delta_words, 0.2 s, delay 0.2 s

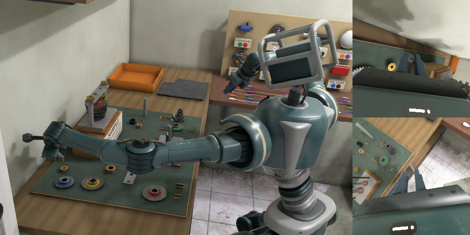R 280 605 1453, -36 83 43, 77 -1 64, 18. L -399 731 1082, -31 71 63, 13 -62 77, 17. Base. Camera 825, 4 46 89, 100 -8 0

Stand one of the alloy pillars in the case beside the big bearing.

R right 0 L right 2 up 49 near 5 tipaway 0 close 16 B500500500
